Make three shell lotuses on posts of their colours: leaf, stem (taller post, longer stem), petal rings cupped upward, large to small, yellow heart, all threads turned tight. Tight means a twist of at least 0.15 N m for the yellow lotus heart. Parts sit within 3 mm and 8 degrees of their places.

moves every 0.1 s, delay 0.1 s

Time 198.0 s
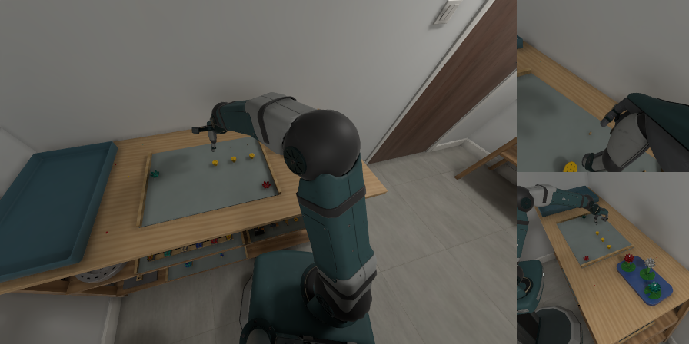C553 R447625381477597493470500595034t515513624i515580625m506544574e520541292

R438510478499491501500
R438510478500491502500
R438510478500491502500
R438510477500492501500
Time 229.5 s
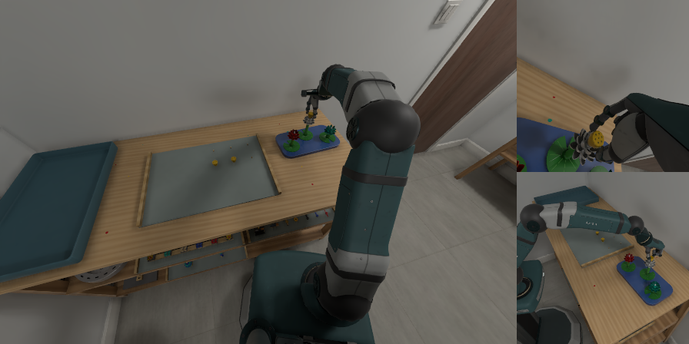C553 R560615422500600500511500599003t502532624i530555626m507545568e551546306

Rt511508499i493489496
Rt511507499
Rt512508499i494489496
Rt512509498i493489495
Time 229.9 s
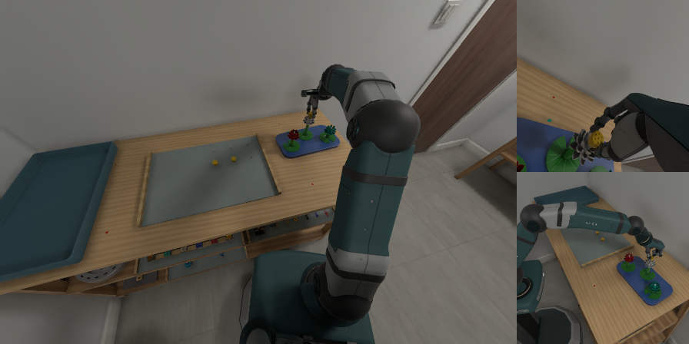C553 R560615422500600500511500599003t504533624i527556626m506545569e551546306

Rt512510497m500500501
Rt513511496i494488494
hold
Rt512514496i497487495
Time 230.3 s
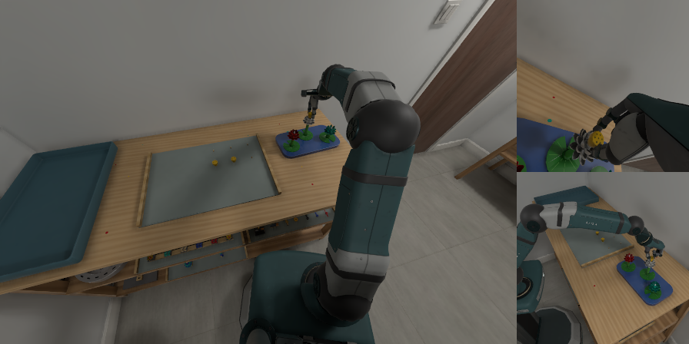C553 R560615422500600500511500599008t509529624i520559626m506545570e551546306

Ri498486495
Rt504499500i497502500
Rt502496500i499504500
Rt500496500i500505500
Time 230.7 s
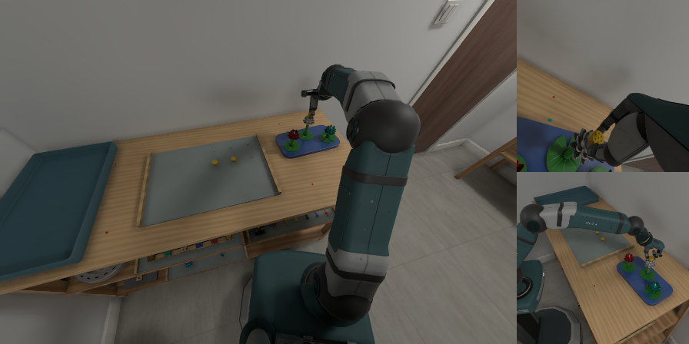C553 R560615422500600500511500599011t515527625i516560626m507545570e551546306

Rt496498500i504503500
Rt490501500i509499500
Rt487505500i513495500
Rt488507500i511493500
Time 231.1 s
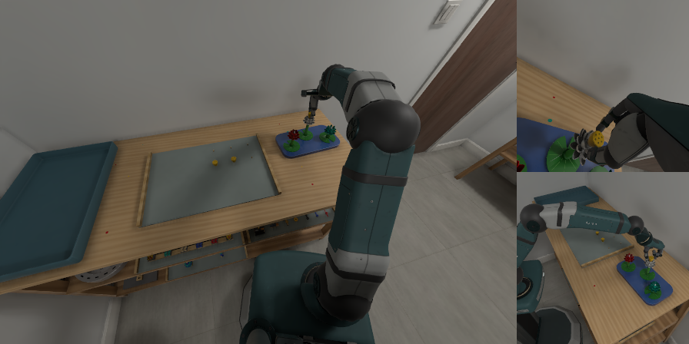C553 R560615422500600500511500599016t511524625i520564626m507545570e551546306

Rt496508499i505492499
Rt505511499i497489497
Rt510514498i492486495
Rt512508499i493489496
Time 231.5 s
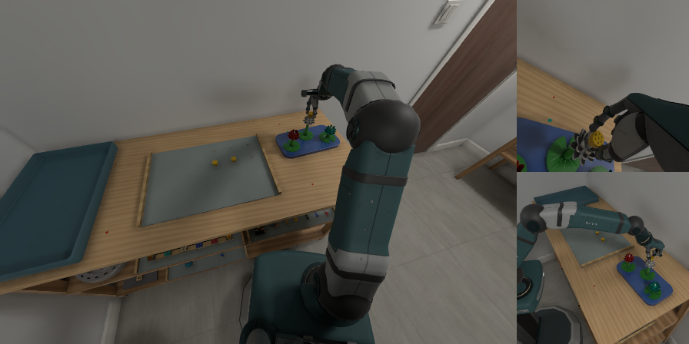C553 R560615422500600500511500599002t502533624i530555625m507545570e551546306

hold
Rt512508499i494489496
Rt512509498
Rt512510497i493489495
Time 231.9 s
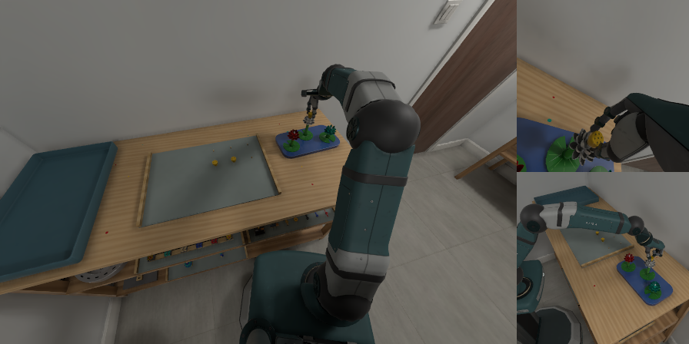C553 R560615422500600500511500599004t505531625i526557626m507545570e551546306

Rt512511497
Rt512512496i494488494
Rt511514496i496487495
hold
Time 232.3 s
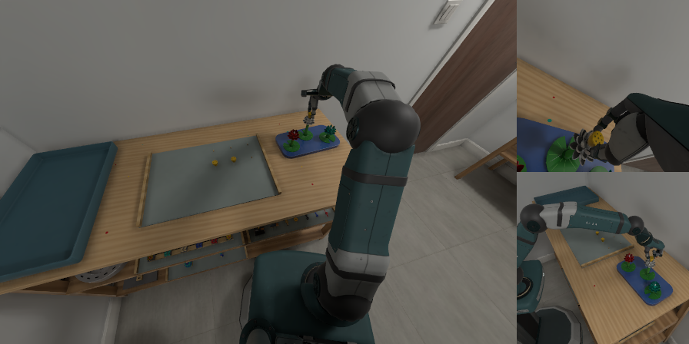C553 R560615422500600500511500599009t511528625i519559626m507545570e551546306

Rt503500500i497501500
Rt502497500i499503500
Rt501496500i499505500
Rt498497500i502503500
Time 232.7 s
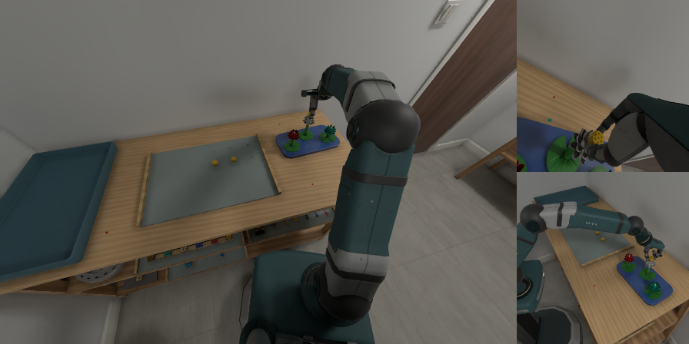C553 R560615422500600500511500599013t515525625i516562626m507545570e551546306

Rt492500500i507501500
Rt487503500i512497500
Rt487507499i513494499
Rt493508499i508493499
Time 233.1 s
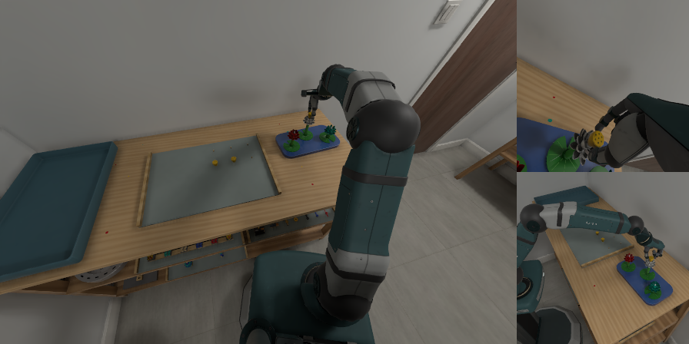C553 R560615422500600500511500599014t505525625i525563626m507545570e551546306

Rt501510499i499490498
Rt508512499i493487497
Rt511513498i492486496
Rt511507500i494489497
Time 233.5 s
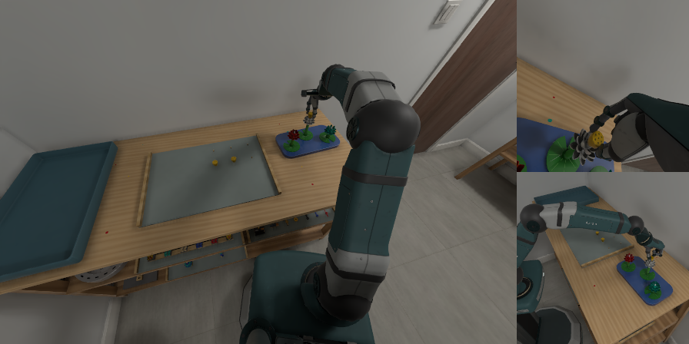C553 R560615422500600500511500599001t503534624i528555625m507545570e551546306

Rt512507499
Ri494490495
Rt513509498
Rt513510497i494489494
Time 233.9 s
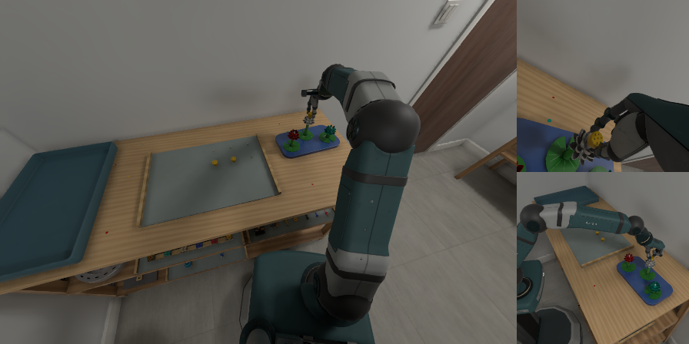C553 R560615422500600500511500599004t505531625i525557626m507545570e551546306

Ri495488495
Rt513512496i495487495
Ri496487495
hold
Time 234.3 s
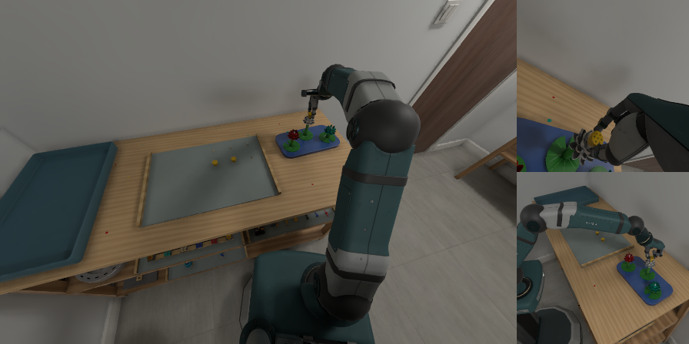C553 R560615422500600500511500599009t510528624i519559626m507545570e551546306

Rt504498500i498502500
Rt503496500i499505500
Rt501496500i500505500
Rt496498500i505502500
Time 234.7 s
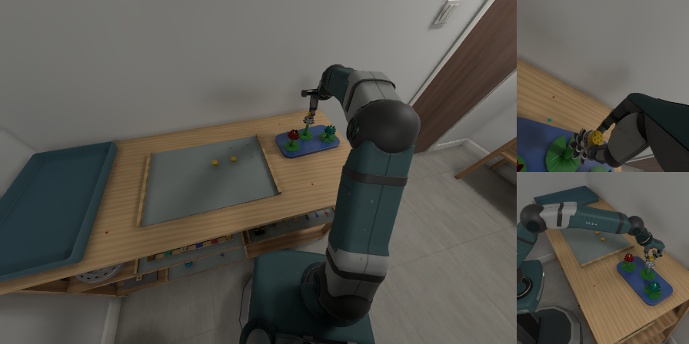C553 R560615422500600500511500599014t515525625i516563626m507545570e551546306

Rt489502500i510499500
Rt486506500i513495500
Rt490508500i510493500
Rt498509500i503491499
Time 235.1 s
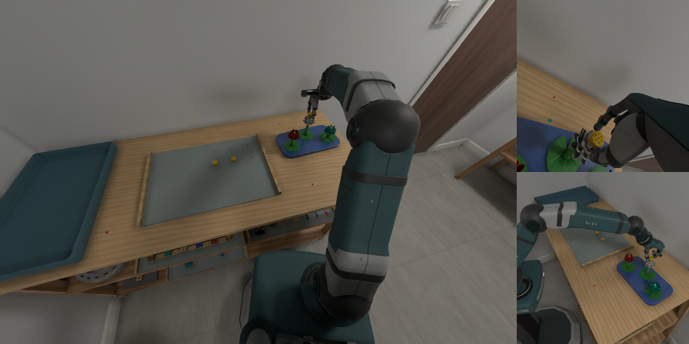C553 R560615422500600500511500599011t502527625i528561626m507545570e551546306

Rt506511499i496488497
Rt510513498i492486495
Rt512508499i493489496
R500500500i494490496
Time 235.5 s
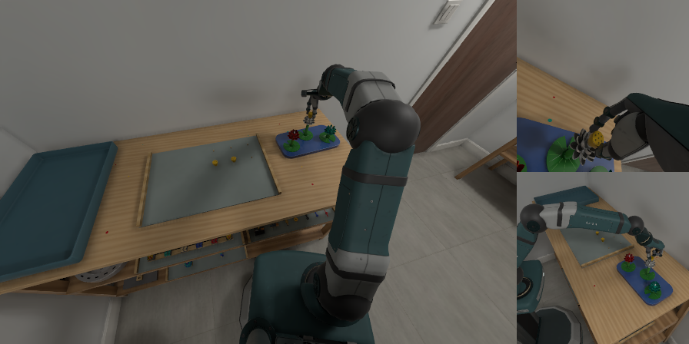C553 R560615422500600500511500599001t503533625i528555625m507545570e551546306

Rt512508499i494490496
Rt512510497
Rt512511497i494489495
Rt512512496
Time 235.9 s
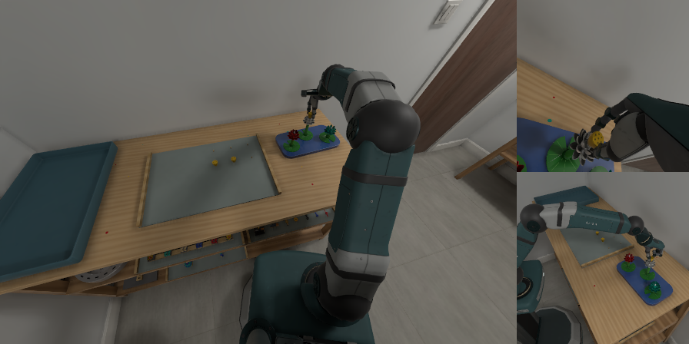C553 R560615422500600500511500599006t506530625i525557626m507545570e551546306

Rt512513496i495488495
Rt512514496i496487495
hold
Rt504500500i497501500
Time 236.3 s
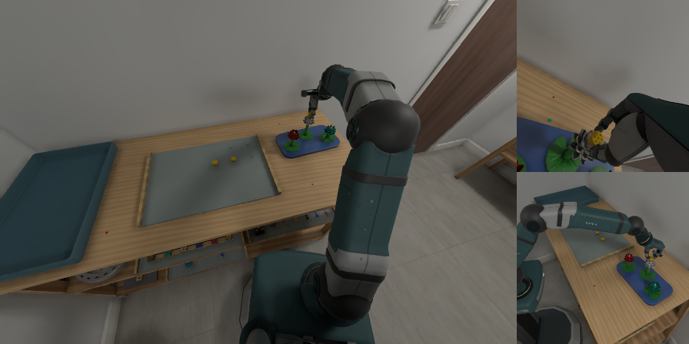C553 R560615422500600500511500599010t511527625i519559626m507545570e551546306

Rt502497500i498504500
Rt501496499i499505499
Rt498497499i503503499
Rt492500500i509501500
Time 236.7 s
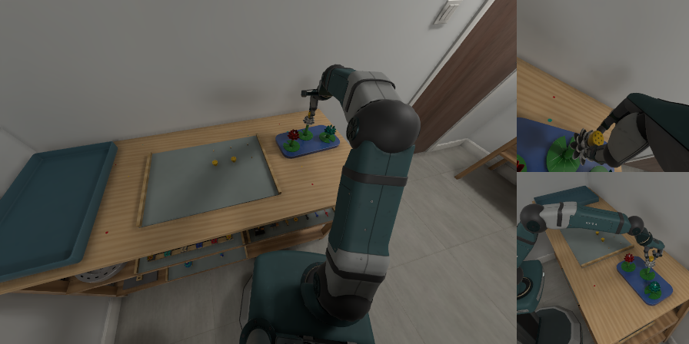C553 R560615422500600500511500599015t515524624i516563625m507545570e551546306

Rt487504500i513496500
Rt487507500i512494500
Rt494508500i506492500
Rt503511500i498490499
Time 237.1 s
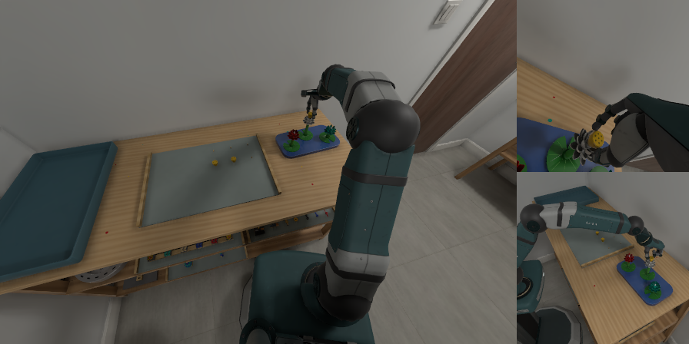C553 R560615422500600500511500599010t501528624i530560626m507545570e551546306

Rt510514498i493486496
Rt511513498i492486495
Rt511508499i493490496
Rt511508499
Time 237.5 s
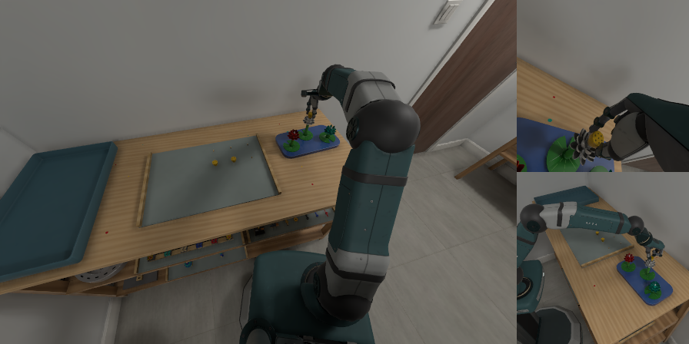C553 R560615422500600500511500599001t503534624i529554626m507545570e551546306

Rt512508498i494490495
Rt512510497i494489495
Rt512511497
Rt512512496i494488495
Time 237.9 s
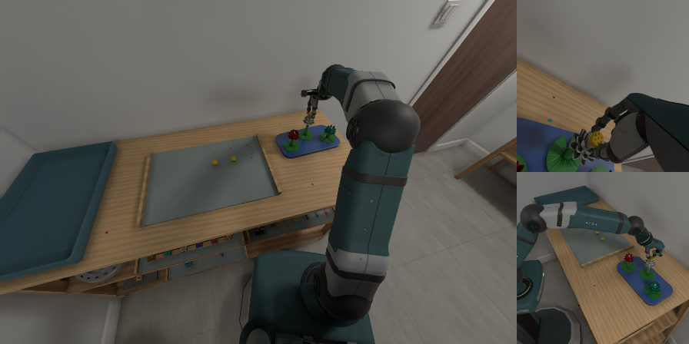C553 R560615422500600500511500599006t506530625i524557626m507545570e551546306

Rt512514496
Ri497487495
hold
Rt503498500i499503500
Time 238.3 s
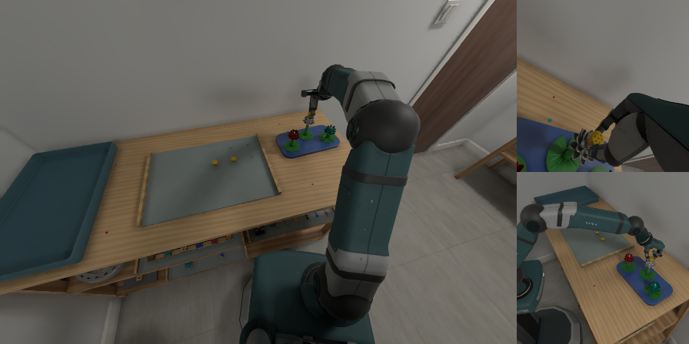C553 R560615422500600500511500599010t514527625i516559626m507545570e551546306

Rt501496500i500506500
R500500500t499496500i501505500
Rt494499500i506502500
Rt488503500i511497500
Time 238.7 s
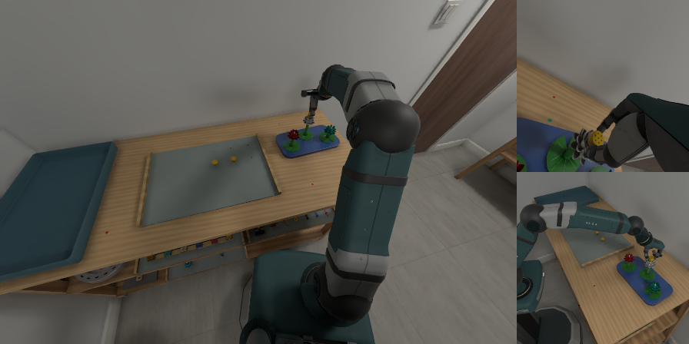C553 R560615422500600500511500599016t514523625i517564626m507545570e551546306

Rt487506500i513494500
Rt491508499i509493499
Rt499509499i501491498
Rt507512499i494488497
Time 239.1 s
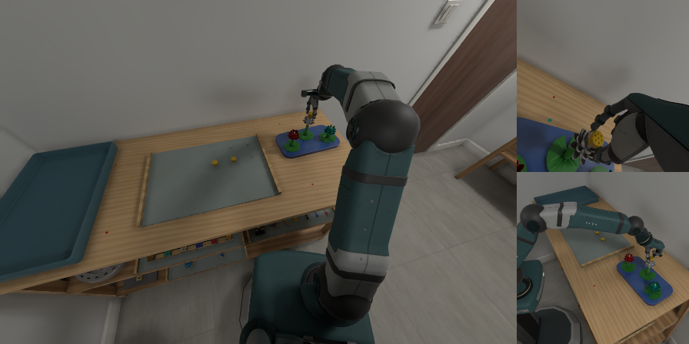C553 R560615422500600500511500599007t500530625i531558626m507545570e551546306

Rt511513498i492486496
Rt512508500i494489497
Rt511508499i494490496
Rt512508498
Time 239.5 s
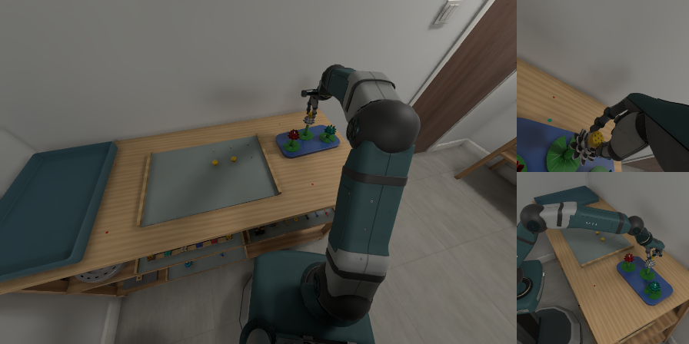C553 R560615422500600500511500599002t503533625i528555626m507545570e551546306

Ri494489495
Rt512510497i494489495
Rt512512496
Rt512513496i495488495
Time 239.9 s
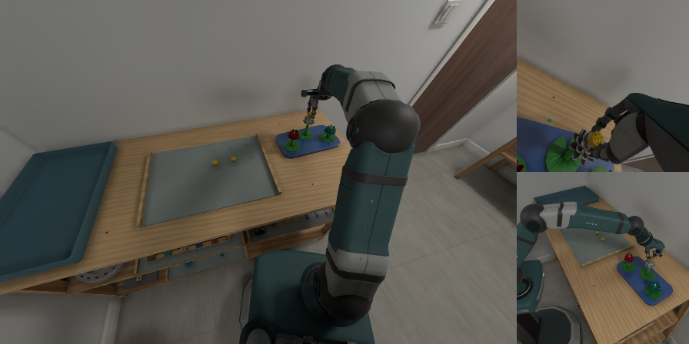C553 R560615422500600500511500599007t507529625i522558626m507545570e551546306

Rt511514496
Rt510515496
Rt504499500i498502500
Rt502496500i498505500
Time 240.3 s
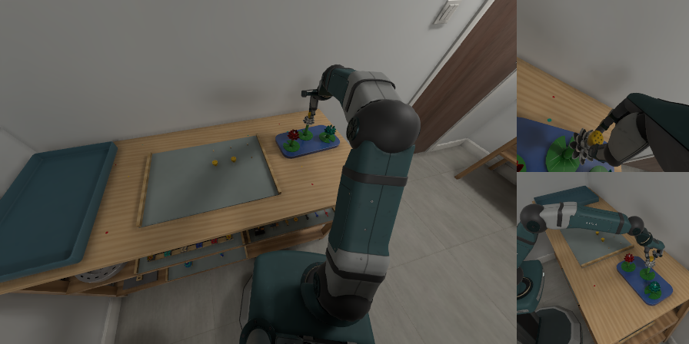C553 R560615422500600500511500599010t514527625i517560626m507545570e551546306

Rt501496500i499505500
Rt497498500i504503500
Rt491501500i510499500
Rt487505500i513495500
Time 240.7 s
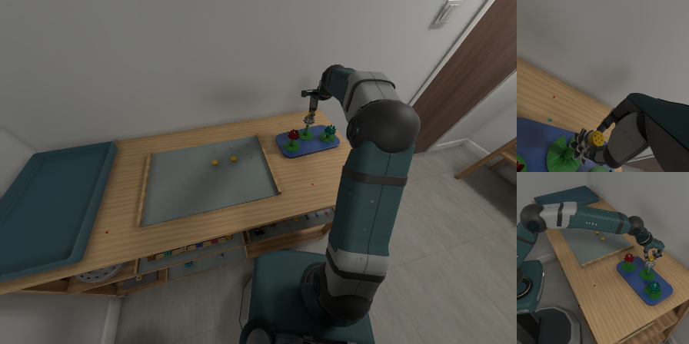C553 R560615422500600500511500599016t513523625i518564626m507545570e551546306

Rt488507499i511493499
Rt495508499i504492499
Rt504511499i496489497
Rt510513499i492486496
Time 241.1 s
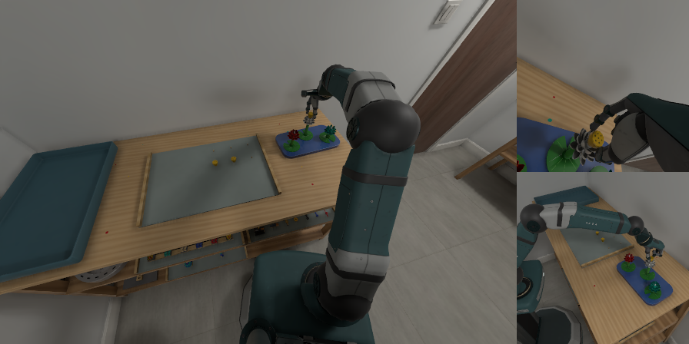C553 R560615422500600500511500599005t501531624i530556625m507545570e551546306

Rt512509500
Ri494490496
Rt512508499
Rt512509498i494489495
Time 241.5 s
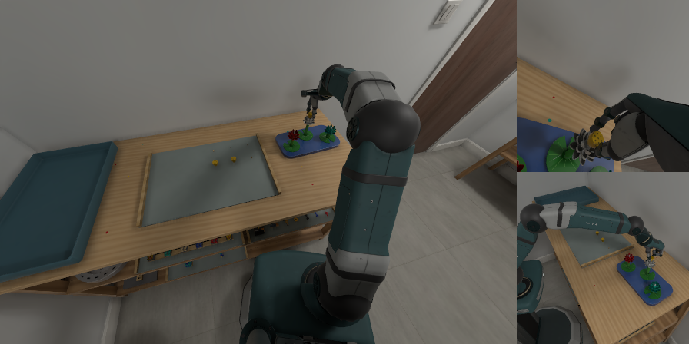C553 R560615422500600500511500599003t504532625i527556626m507545570e551546306

Rt512510497i494489495
Rt512511496i494488494
Rt512512496i494488495
Ri495487495
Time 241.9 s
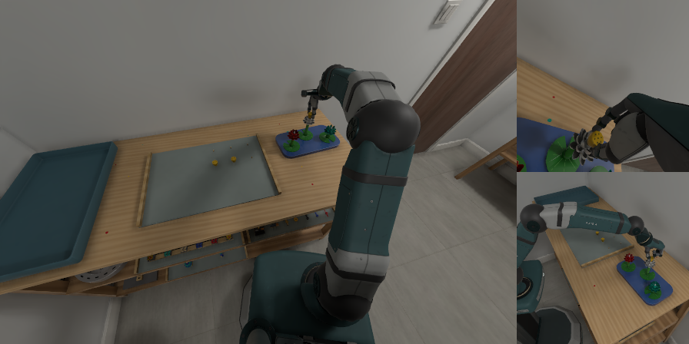C553 R560615422500600500511500599008t509529625i522558626m507545570e551546306

Rt510515496
Rt503500500i497501500
Rt502498500i499503500
Rt501496500i500505500
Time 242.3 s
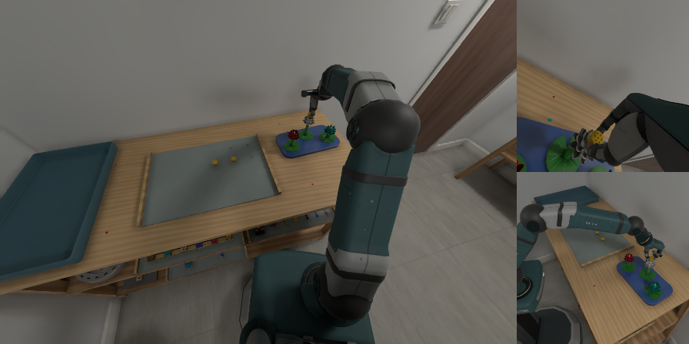C553 R560615422500600500511500599011t514527625i516560626m507545570e551546306

Rt499497499i502504499
Rt493500499i507501500
Rt488504499i512497500
Rt487507500i513494500
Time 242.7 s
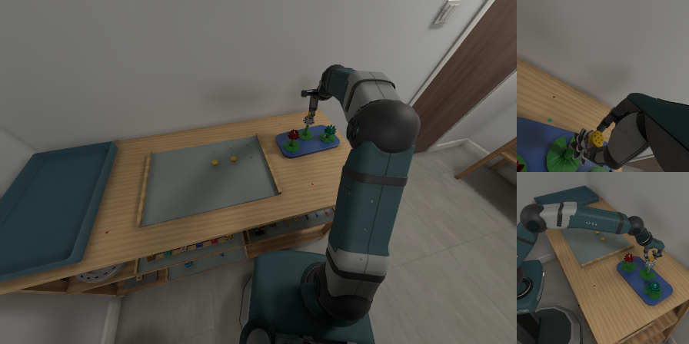C553 R560615422500600500511500599016t510524624i520564626m507545570e551546306

Rt492507500i507493499
Rt501510500i500490499
Rt508513499i493487497
Rt511513499i492486496
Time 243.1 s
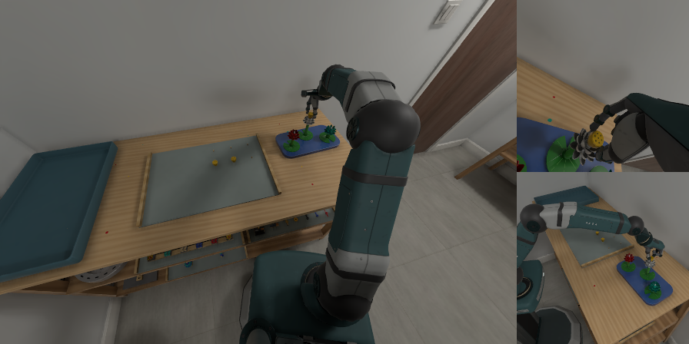C553 R560615422500600500511500599004t501532624i530556625m507545570e551546306

Rt512508499i494489496
Ri495490496
Rt512508498i494489495
Ri493489495
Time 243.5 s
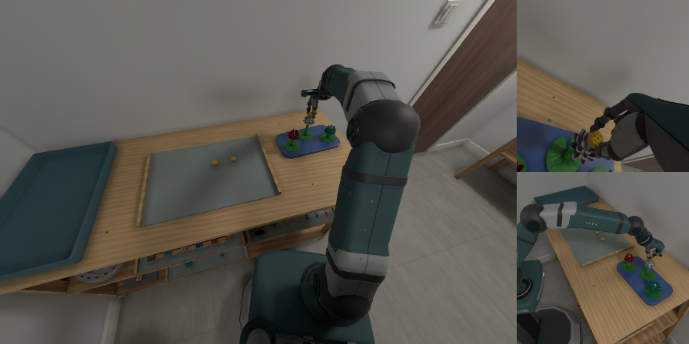C553 R560615422500600500511500599003t505532625i527556626m507545570e551546306

Rt512511497
Rt512512496i495488494
Rt512513496i496487495
Ri496487495
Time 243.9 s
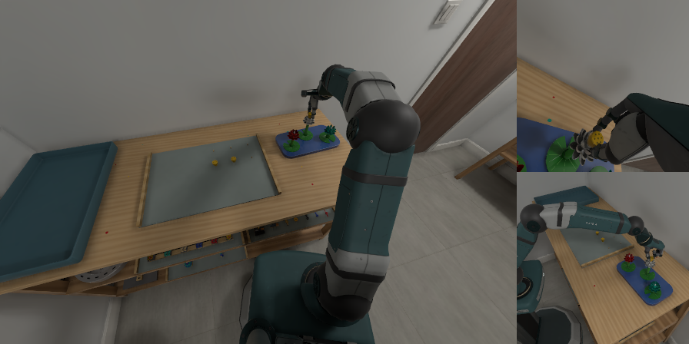C553 R560615422500600500511500599008t509529625i522559626m507545570e551546306

Rt509515496
Rt503499500i498502500
Rt501496500i499505500
Ri501505500
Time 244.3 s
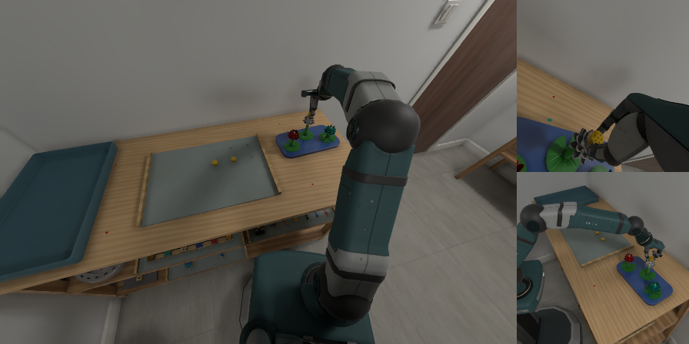C553 R560615422500600500511500599011t515526625i515560626m507545570e551546306

Rt495498499i505503499
Rt489502500i511499500
Rt486506500i513495500
Rt490507500i510493500
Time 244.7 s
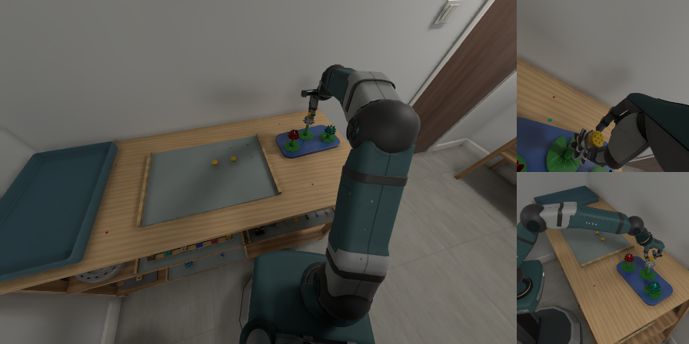C553 R560615422500600500511500599015t507524625i524564626m507545570e551546306

Rt497509499i502491499
Rt506511499i496488498
Rt510513498i492486496
Rt512508499i493489496
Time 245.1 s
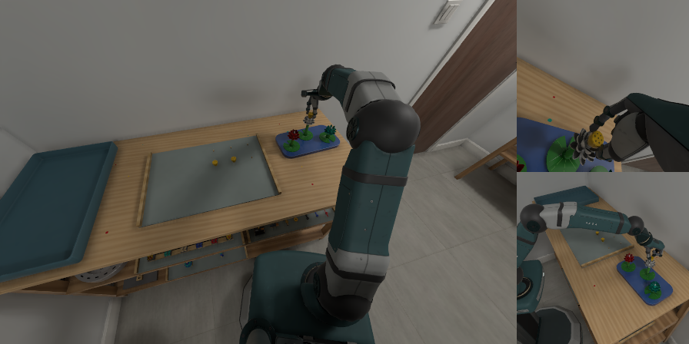C553 R560615422500600500511500599002t502533624i529555626m507545570e551546306

hold
hold
Rt511510498i494489495
Rt512510497
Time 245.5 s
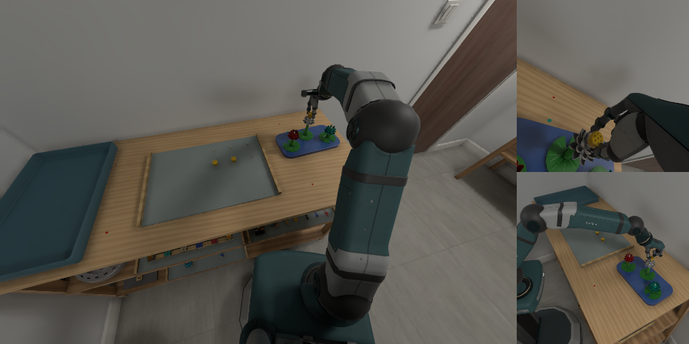C553 R560615422500600500511500599004t505531625i527556626m507545570e551546306

Ri494488494
Rt512513496i495487495
Rt511514496i496487495
hold
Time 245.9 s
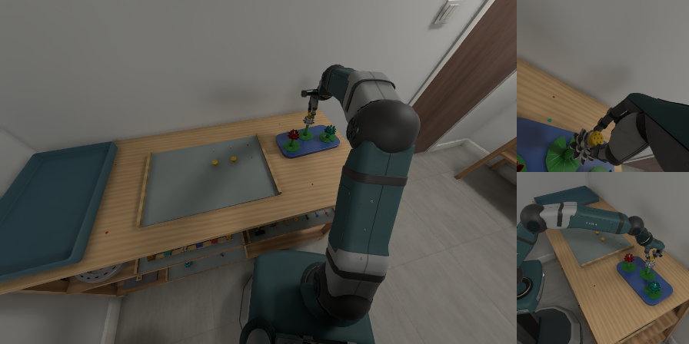C553 R560615422500600500511500599009t510528625i520559626m507545570e551546306

Rt503499499i497501499
Rt502497499i498504499
Rt501496500i499505500
R500500500t498497500i503503500
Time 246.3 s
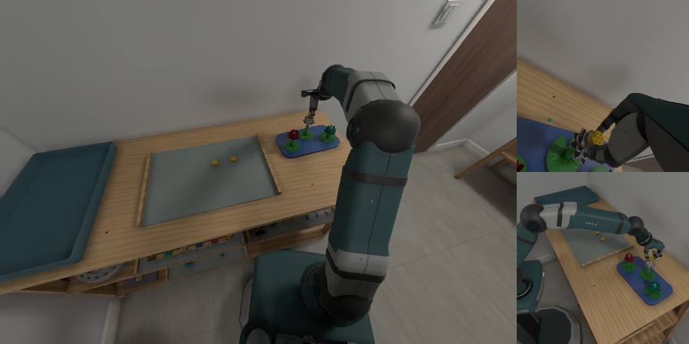C553 R560615422500600500511500599014t515525624i516562625m507545570e551546306

Rt492500500i509500500
Rt487504500i512496500
Rt487507500i512494500
Rt494508500i506493500
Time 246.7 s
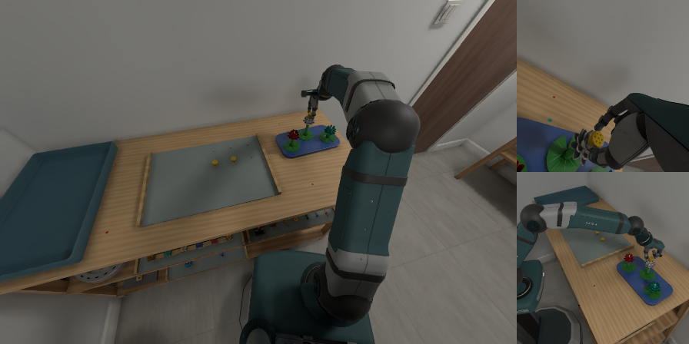C553 R560615422500600500511500599013t504525625i526562626m507545570e551546306

Rt503511499i498490498
Rt510514498i493486496
Rt510513498i492486495
Rt512507499i494489496
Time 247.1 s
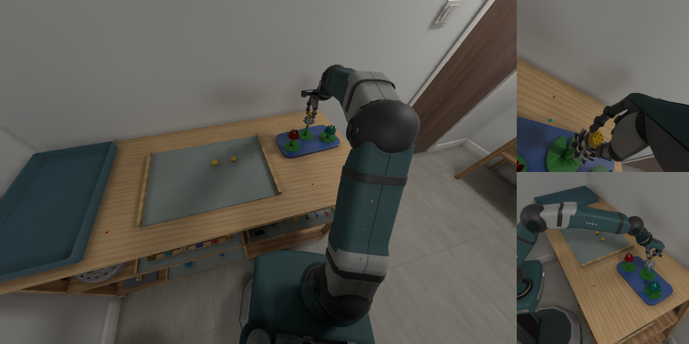C553 R560615422500600500511500599001t503534624i529555626m507545570e551546306

Ri494489496
Ri494489495
Rt512509498i493489495
Rt512511497
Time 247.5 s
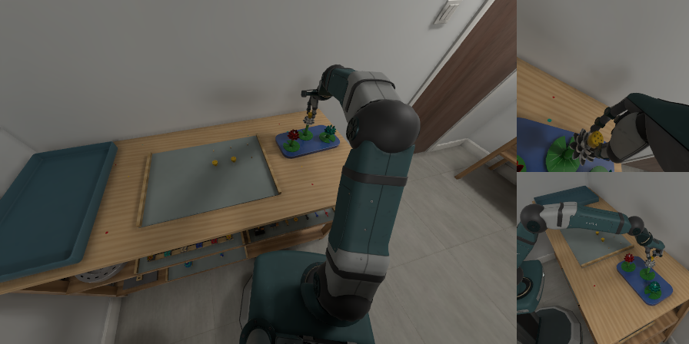C553 R560615422500600500511500599005t505531625i526557626m507545570e551546306

Rt513512496i494488494
Rt512513496
Rt511514496i497487495
hold
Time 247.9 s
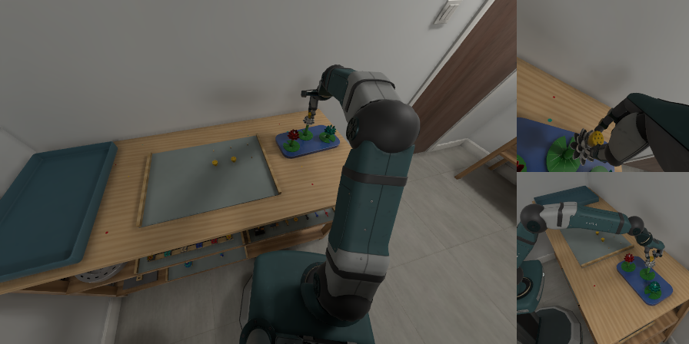C553 R560615422500600500511500599010t512528625i518560626m507545570e551546306

Rt502498500i498503500
Rt501495500i499505500
R500500500t499496500i501504500
Rt494498500i506502500
